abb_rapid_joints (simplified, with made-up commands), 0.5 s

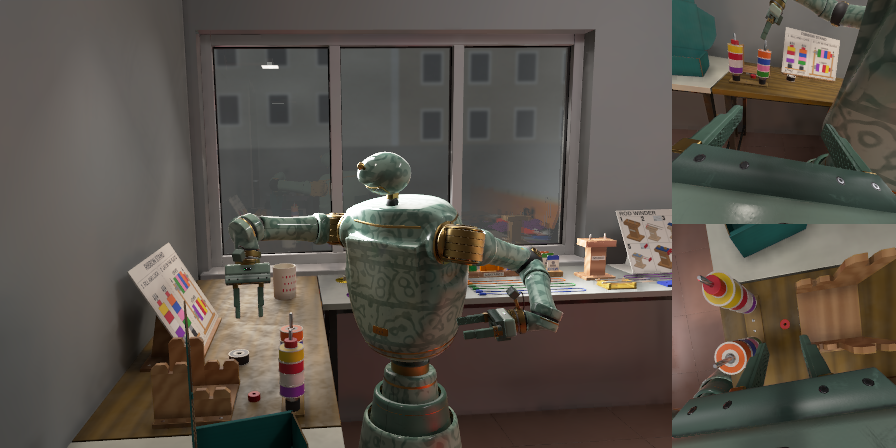R joints 105 24 -86 82 119 -91 -148, 600 -56 1023, 21 28 -94, 80 -60 0, 44. L joints -66 5 50 136 164 -93 103, 149 284 943, 63 -77 -15, -78 -63 -4, 110. Torso joints 275. Base. Camera 1332 957 1419, -71 -69 -14, -69 72 -2
T_ROB_R: MoveAbsJ [105.4,23.9,-86.1,81.7,118.7,-90.8,-147.8], v10, fine, tool0;
T_ROB_R: g_MoveTo 44.0;
T_ROB_L: MoveAbsJ [-66.2,5.2,50.4,136.5,163.6,-92.7,102.8], v10, fine, tool0;
T_ROB_L: g_MoveTo 110.0;
Set_torso [274.8];
Set_base [0.0,0.0,0.0];

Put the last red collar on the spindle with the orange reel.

T_ROB_R: MoveAbsJ [105.3,23.9,-86.1,81.5,118.6,-90.7,-147.9], v80, fine, tool0;
T_ROB_L: MoveAbsJ [-66.1,5.3,50.4,136.5,163.4,-92.5,102.9], v10, fine, tool0;
Set_base [15.8,-10.4,3.7];
